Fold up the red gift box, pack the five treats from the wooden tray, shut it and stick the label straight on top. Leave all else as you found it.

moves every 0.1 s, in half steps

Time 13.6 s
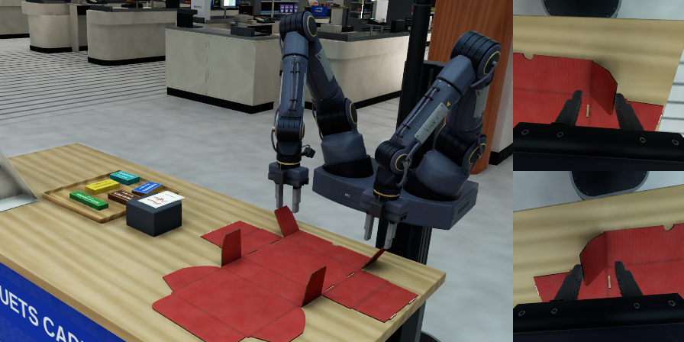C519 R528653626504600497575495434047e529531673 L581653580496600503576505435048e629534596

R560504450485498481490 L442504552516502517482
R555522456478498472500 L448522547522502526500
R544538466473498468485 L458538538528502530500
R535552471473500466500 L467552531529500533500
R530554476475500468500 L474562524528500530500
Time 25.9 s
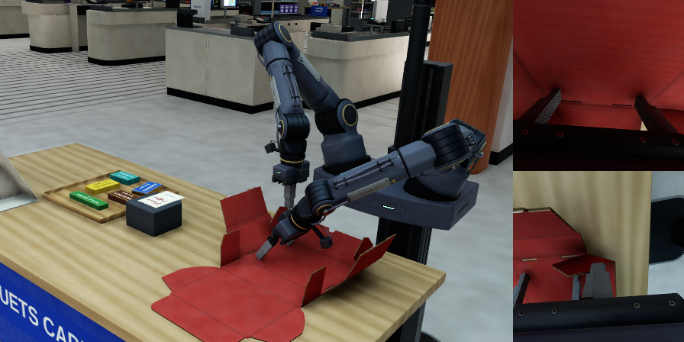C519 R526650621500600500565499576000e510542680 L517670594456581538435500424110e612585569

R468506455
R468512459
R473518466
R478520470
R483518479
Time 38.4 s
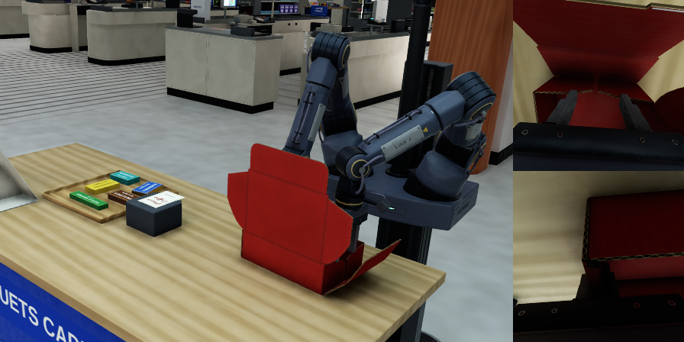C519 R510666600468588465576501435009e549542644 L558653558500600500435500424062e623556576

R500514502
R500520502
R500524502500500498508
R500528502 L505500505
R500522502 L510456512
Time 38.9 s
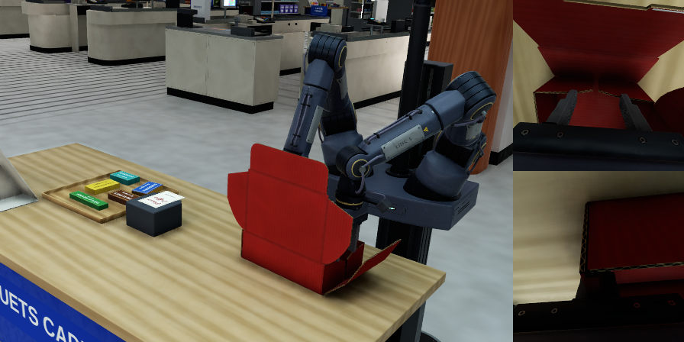C519 R510668600470589465575500434010e547543643 L558652559500600500435500424063e623556576

R498524502 L516408517502494502507
R498526500498498502500 L520392513508468511500
R498526500 L526406500517442521500e578458518
R498528500 L542440474522428526500
L558466450526422526500
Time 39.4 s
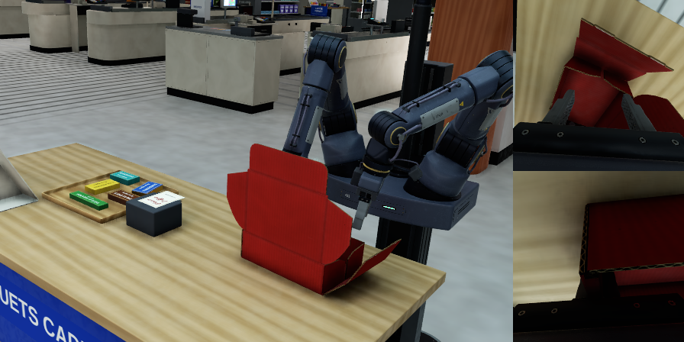C519 R510669600471590466575500434010e547544643 L567630557482598509474504403070e641544582

L566486439526422528500
L564494435522426528500
R496516499 L565496433522426528500
R498508500 L563498431524424528500
R498506500 L563508433524424526500
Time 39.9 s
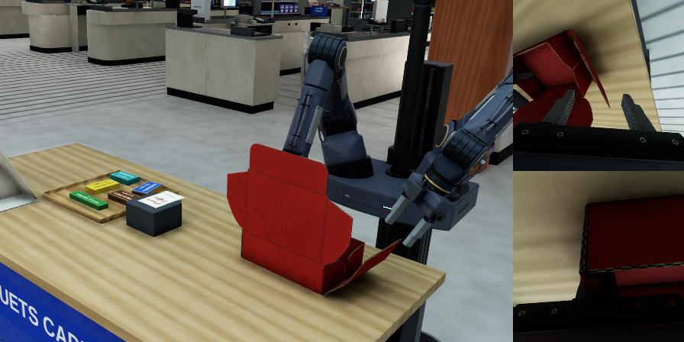C519 R510669600471589466575500434010e547544643 L585629538451587505540528413070e662543584

R498506500 L558524440522426526500
L532556464519436523500
L501588494513452518500
L475602518507474509500
L462598535
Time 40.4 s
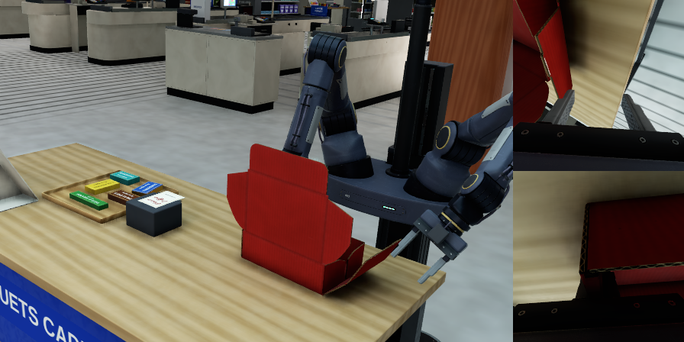C519 R510668600471589466576500435010e547544643 L587649533438578492567547443070e669551579

L470560528
L490518513498500500500
hold
L500498502
L493494505
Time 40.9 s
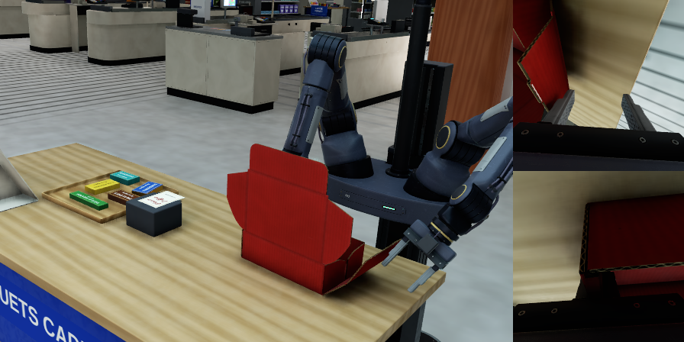C519 R510668600471589466576500435010e547544643 L585654536438578491567547442070e667555575

L470466528
L446440552500498500500
L432444563
L430466560
L433484559500500498500
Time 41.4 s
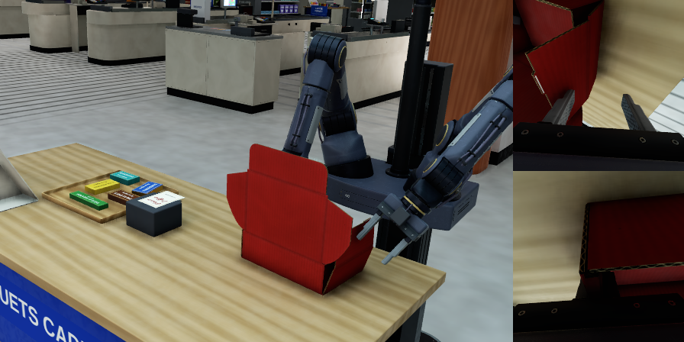C519 R510668600471589466576500435010e547544643 L569644549438578490568547443069e658545581

L434496559499502496500
L446512549495502495500
L458524536493500495500
L470530528495500493500
L476534523495500491500
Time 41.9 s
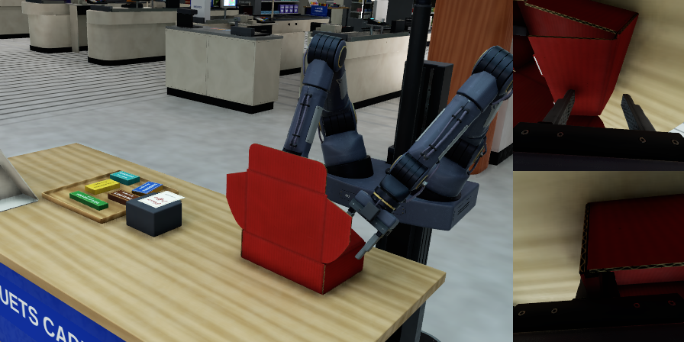C519 R510668600471589465576500435010e547544643 L558648559442580487570541441069e640541584

L488530514492502489500
L495526507488502486489
L497530508485500480500
L495540507480500473483
L497542506476500470500
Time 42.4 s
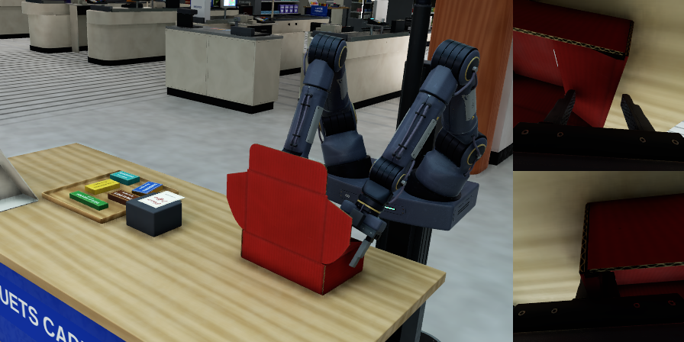C519 R510668600470589466576500435010e547544643 L555658561457587475575519437060e618539595

L502540500476500472479
L507536497476500472500
L509534493478500474489
L509528491485500481500
R498508500495498503512 L511522492492500489479
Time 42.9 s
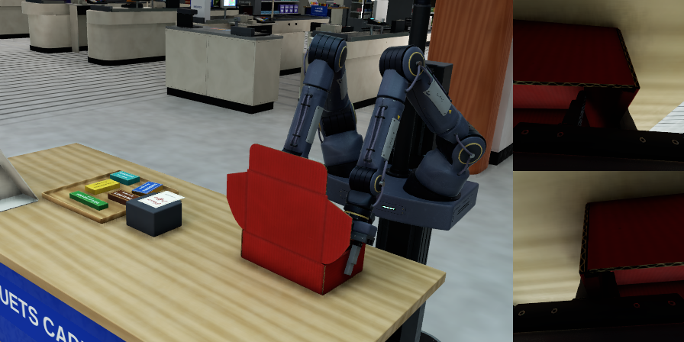C519 R510668600470589466576500435010e547544643 L557666560475588459576492435034e592545615

L511512494
R500508500498498502500 L513510494500498498490
L515510492502498500490
L516510490502498500490
R500500498500500500500 L500498502500500500490
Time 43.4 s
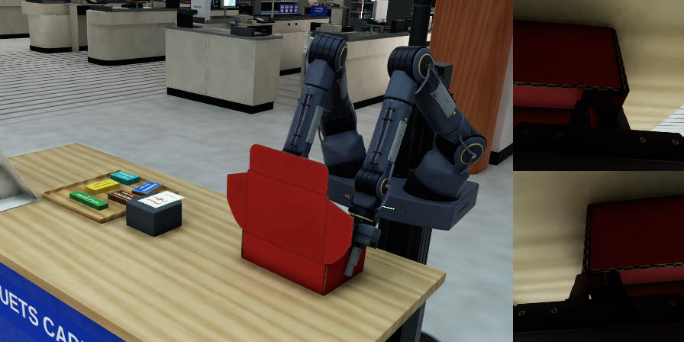C519 R510668600471589466576500435022e547544643 L558666559471588462576497435021e596544609

R500498500500500500500 L497498504498500498490
L500500502497500495490
L502500500497500495490
L502502500497500495491
R502500502 L502502500497500495492
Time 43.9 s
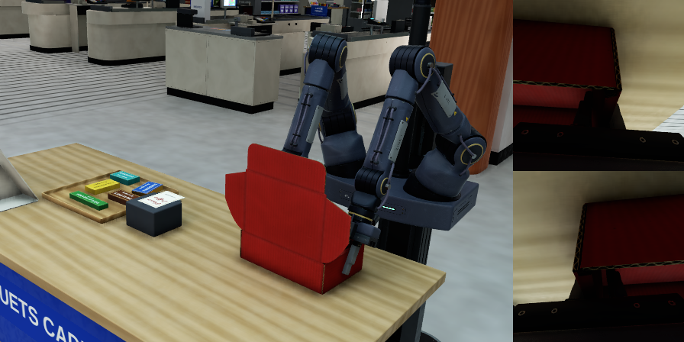C519 R510668600471589466576500435022e548543643 L557665559470588463575498434016e597544609

L502502502497500495492
hold
L502504502495500493512
L500512502490498486500
L500516502487496482500
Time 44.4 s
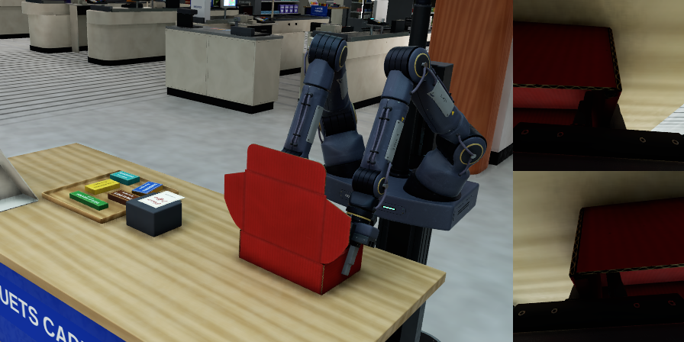C519 R510668600471589466576500435022e547543643 L557666559473588460576493435016e594545612

L500512502
L500512502494498489492
L505506497497498493490
L507500497500500500490
L509500495503500505490
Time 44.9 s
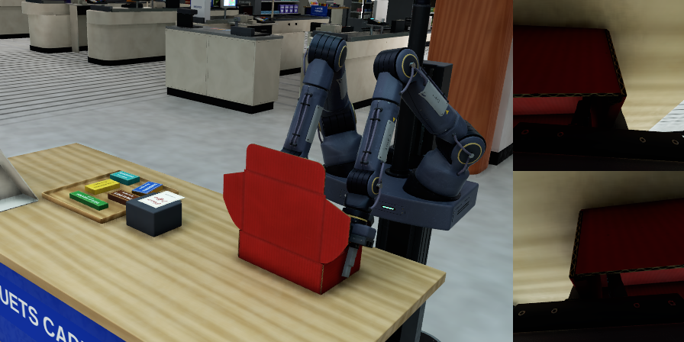C519 R510668600471589466576500435022e547543643 L557667559477588459576490436020e589547617

L509500495503500505490
L507500495500500502490
L504500499498500500490
L502500500498500500492
L502500500498500500494
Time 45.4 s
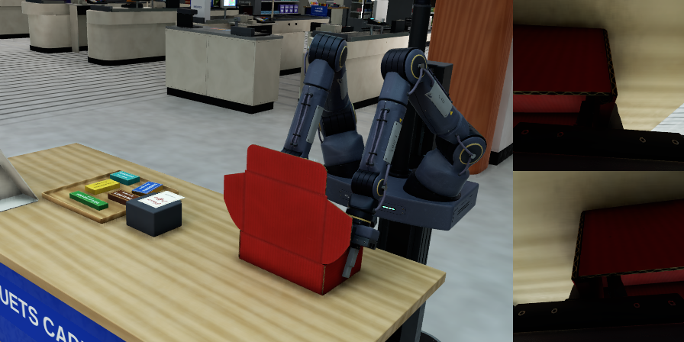C519 R510668600471589466576500435022e548543643 L558667558474588461576494435012e593546612

L502500500496498499494
L502500500496498497494
hold
hold
R503492505 L504504499494498497506
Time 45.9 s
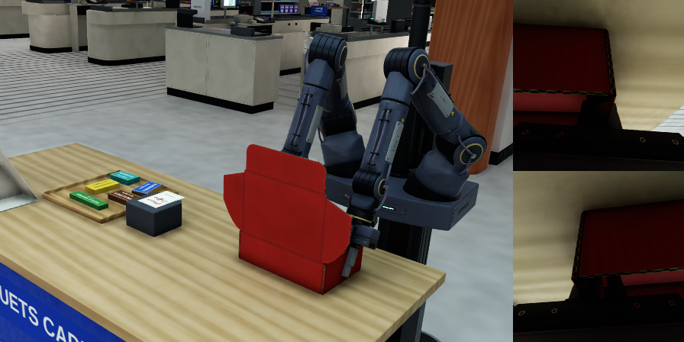C519 R510668600471589466576500435022e547543643 L558667558473588462576495435010e594545611

R517448521 L502504500498496500500
R530402541 L502504500499494504500
R525386562 L504508503500494502500
R501406577500500500540 L502514500498496500508
R462444593500500500540 L502520502
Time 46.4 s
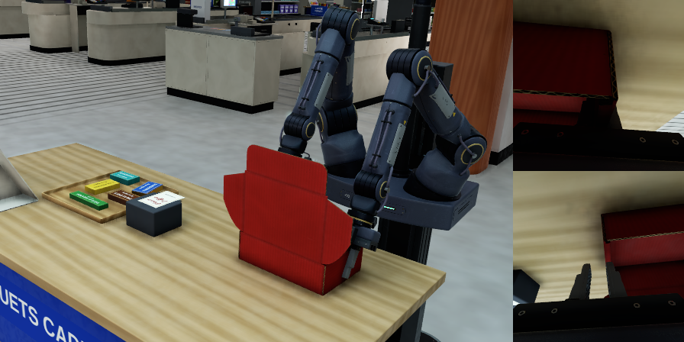C519 R513645615471589465576499435022e557527664 L558668558472589463578498437010e595546608

R430484603502502500540 L502522500
R413502606505504497540 L502526500
R413504604507506493539 L502526500
R415504607510508489500 L502528500
R415504607512510488500 L502532500
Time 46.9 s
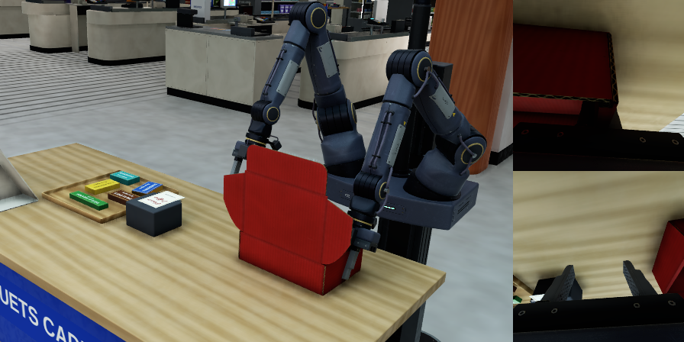C519 R490645645475593471573498431072e536524687 L558669558473589464578499437010e595546607

R415504607512510488500
R415506609512512488500 L500532498
R415506609512512488500
R415504607512510488500 L500530498494500501512
R415504605512510488500 L500522498
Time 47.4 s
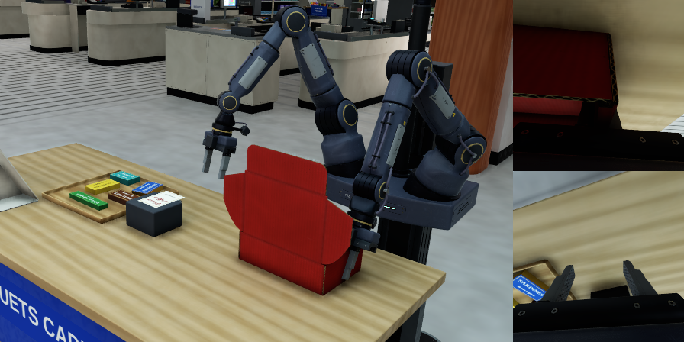C519 R467647674485597483565498424072e524528698 L558669559474590465578498437010e595547607

R415506607512512488500 L500512498
R415510609512512488500 L500506498
R419514607512510488500e435548488 L498500498
R419518605512510488500 L498498500493498503500
R419518605512510490500 L502492502
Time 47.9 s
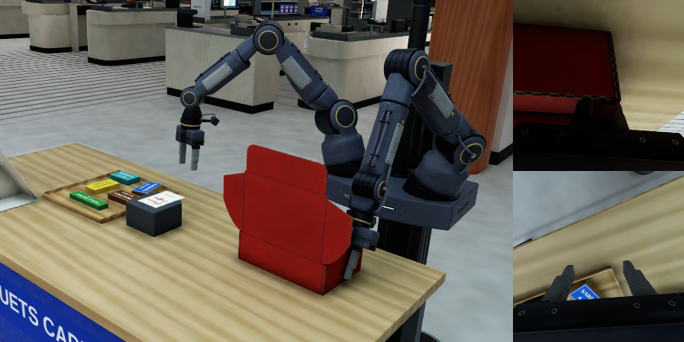C519 R444651704496600495557498418072e508540697 L558668559474589463578497438022e594546609

R419520607509508491500 L515456519
R427518598507506495500 L529414535
R456510562 L536396532
L538398514500504500540
L536418475501520494540
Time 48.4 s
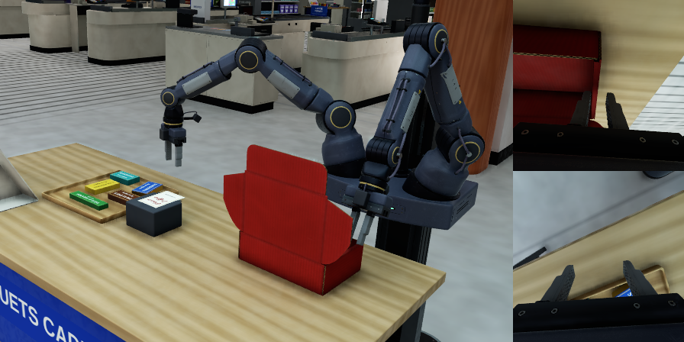C519 R431654721500600499554499416072e496555702 L565645564472589463576497435022e608531621

L531442440500540488540
R500498498 L527458429501562480540
R500498500500500500500 L526462433500578474540
L528462437500586472540
L527462439500588472540e542524438
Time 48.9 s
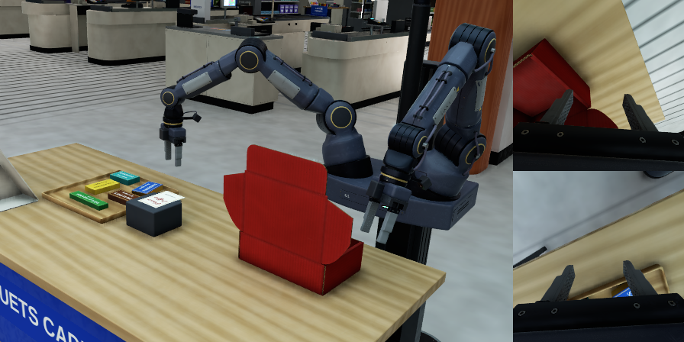C519 R431654720500600499554499416072e496555702 L572634546474595482518486403080e630530602

L528464437500590472537e518530446
L527468441502588472500
L530466438502586472500
L532466436500588472500
R504498501 L532466436500588472500
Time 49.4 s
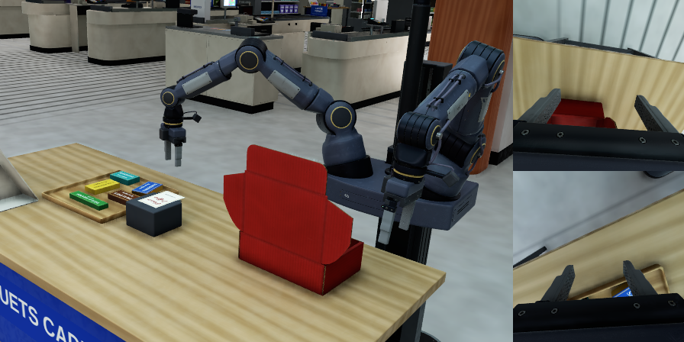C519 R431654720500600499554499416072e496555702 L580624528493600497437494423110e632539589

L531468440500582474500
L520480465500548486500
L508492489499516496500
hold
hold
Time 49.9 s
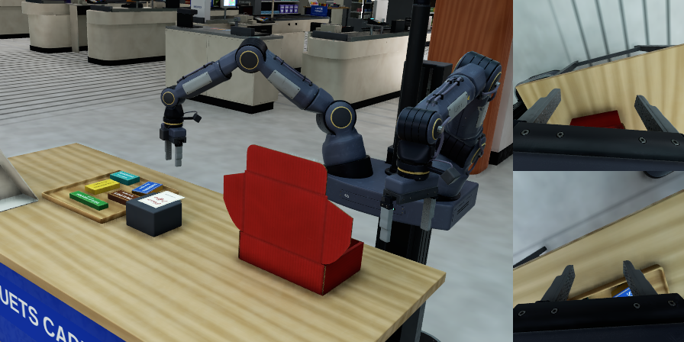C519 R431654720500600499554499416072e496555702 L582621522502600498416501445110e629545584

B500499500
L502500500500500500500 B500493505
B499482514
B499468523
B499456531
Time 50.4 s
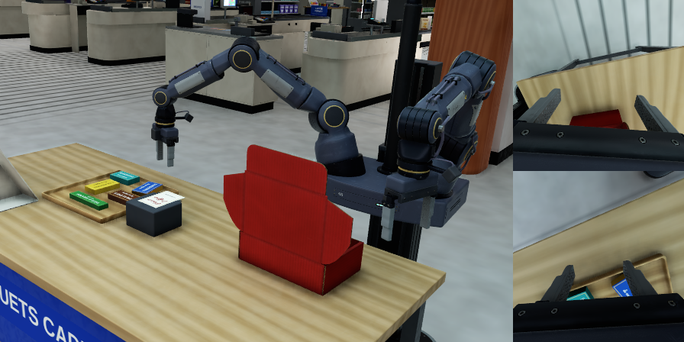C519 R422654716500600499559500419072e489555702 L583621526502600498419501441110e626545589

B499448539
B499443543
B499440545
B500438546
B500442542
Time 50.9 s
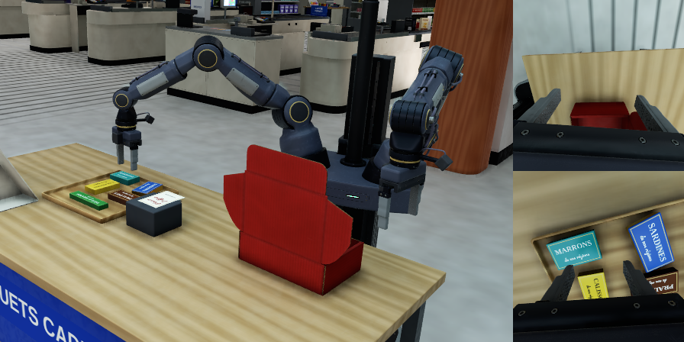C519 R392654702500600499571499430072e462555699 L582621541502600498430501428110e616545609

B499447539
B499455533
B499466525
B499480515
hold
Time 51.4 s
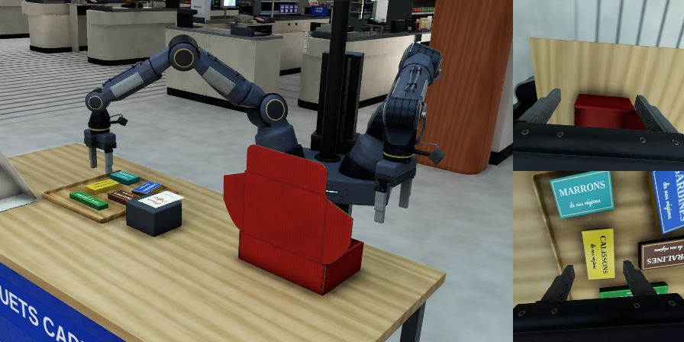C519 R376654691500600499578499437072e444555694 L581621549503600499438501422110e606545622

hold
hold
hold
R500504502500500500497 L500498502
R504526503
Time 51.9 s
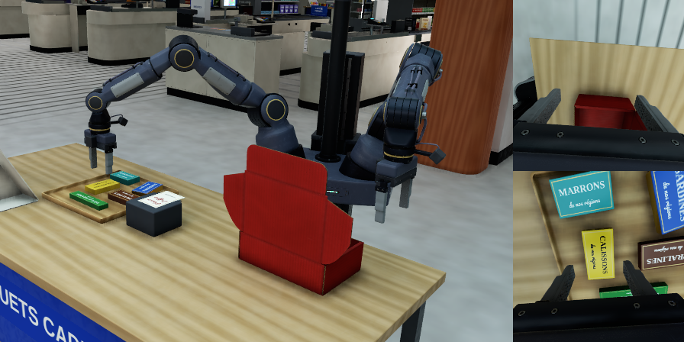C519 R376655691500600499578500437072e443555694 L581621549503600499437501422110e606545622

R506550503500498500500
R503560505
R503556505
R504542503
R502526500
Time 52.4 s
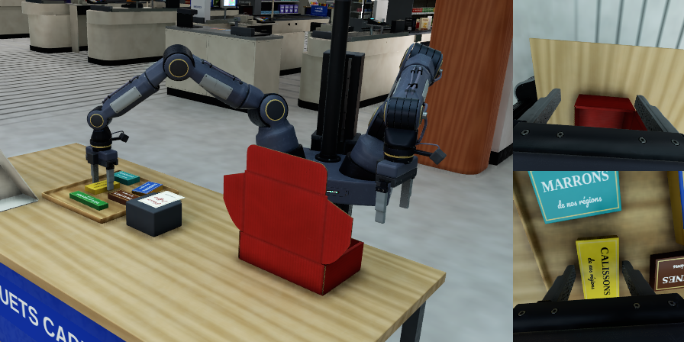C519 R377669692501600500578499438069e439563693 L582621549503600499437501422110e606545622

R502510500
hold
hold
R502496500500500500472
hold
hold
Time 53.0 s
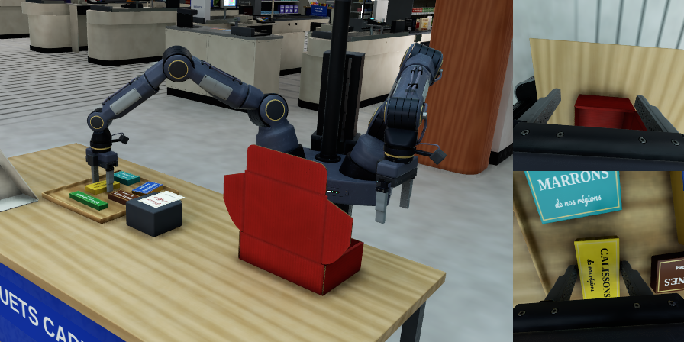C519 R377670692501600500578499437058e439563693 L582621549503600499437501422110e606545622

R502498502
hold
hold
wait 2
R524456485
R551418467
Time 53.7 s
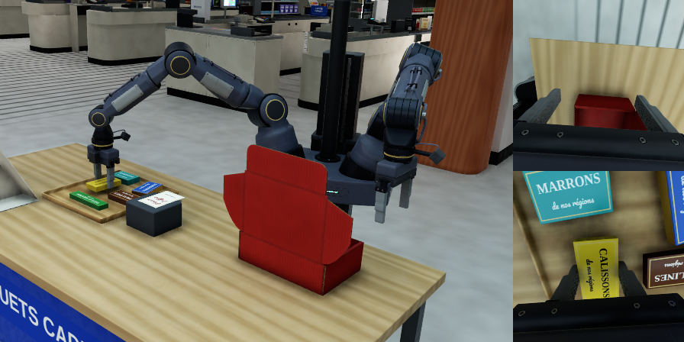C519 R380664689500600499578499437054e441560693 L581621549503600499437501422110e606545622

R576416451
R592440443
R599452436
R601454434
R601456436
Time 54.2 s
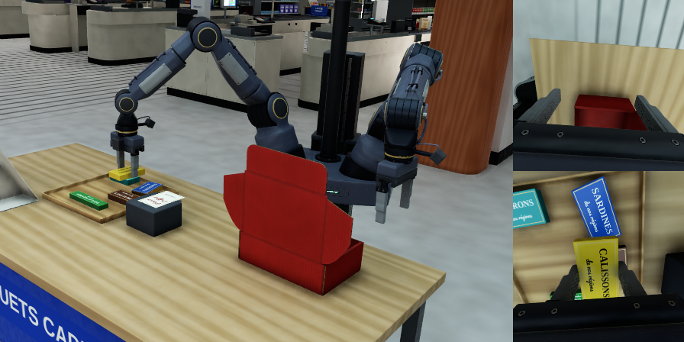C519 R405649673500600500578500437054e459540690 L582621549503600499437501422110e606545622

R603458435e568452492
R603468435e562462491
R603478433
R605488433
R603494433500500500500
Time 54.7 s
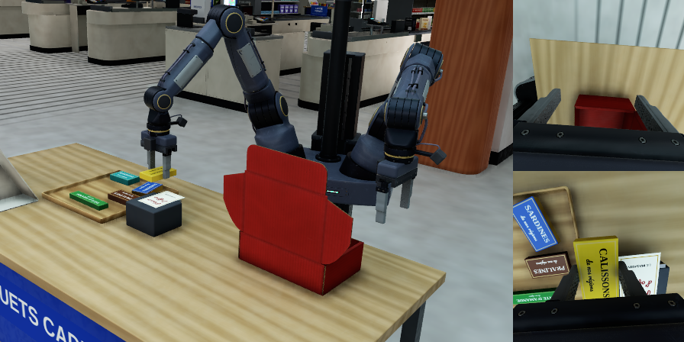C519 R433643654500600500578500437054e475530689 L582621549503600499437501422110e606545622

R605496431
R605496433
R605498435
R605498433
R605498431
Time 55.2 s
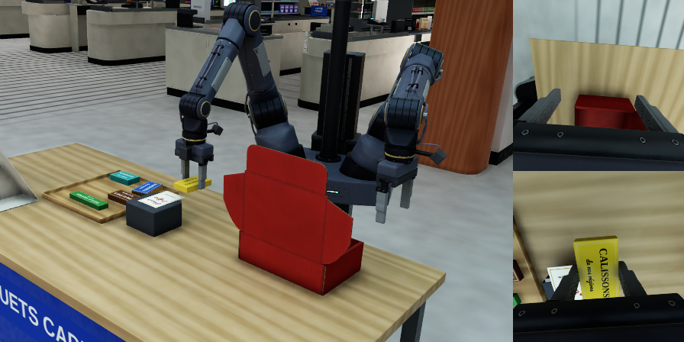C519 R461643635500600500578500437054e487527683 L582621549503600499437501422110e606545622

R605498431
R603498433
R601498432
R600498430e559518454
R600498426
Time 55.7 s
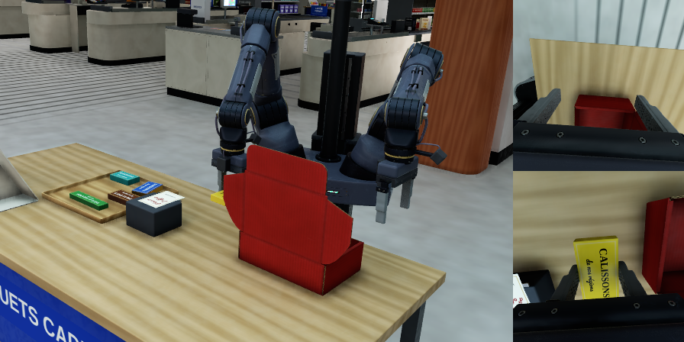C519 R486643617500600500578500437054e502530672 L582621549502600499437501422110e606545622

R598498424
R596498424
R596498424
R594498425
R598498424
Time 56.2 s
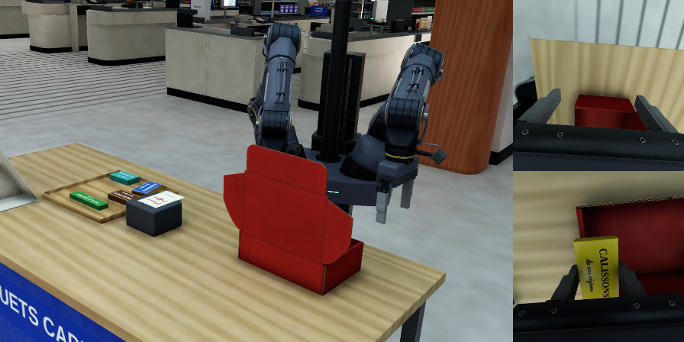C519 R516643593500600500578500437054e518538659 L582621549502600499437501422110e606545622

R596498424
R596498424
R594500425
R594510425
R583518434
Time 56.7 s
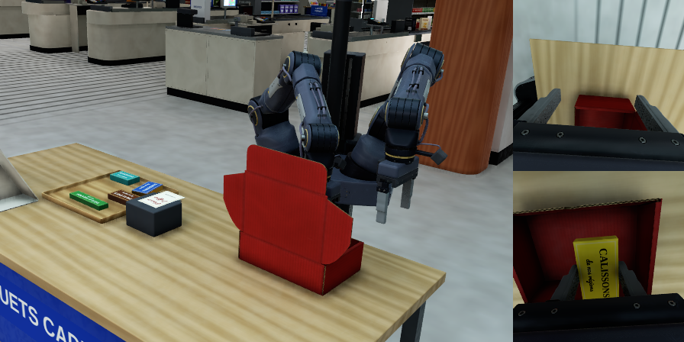C519 R542644572500600501578501437054e531556647 L582621549502600499437501422110e606545622

R548514461
hold
hold
hold
hold
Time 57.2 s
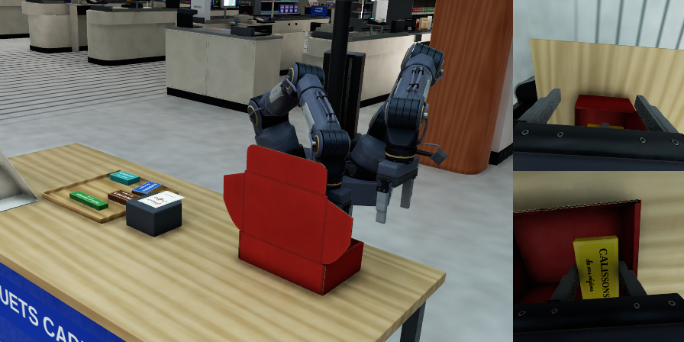C519 R546646569500600500578500437054e533563643 L582621549502600499437501422110e606545622

hold
hold
R496496501
hold
hold
hold
